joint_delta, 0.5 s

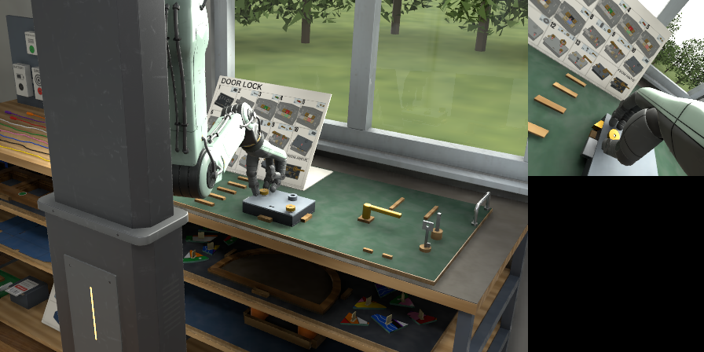R joints -19 -4 103 -18 -66 30, 540 115 66, 1 0 -100, 99 -15 1, 29, tips 26 31 148, 31 77 149, 9 82 150, -13 49 73. Torso joints 824. Base. Camera -799 -758 735, 78 51 -37, 55 -83 1

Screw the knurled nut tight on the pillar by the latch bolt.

R500502532505467489504t494498501i499505501m499500500r500500506 B500500500
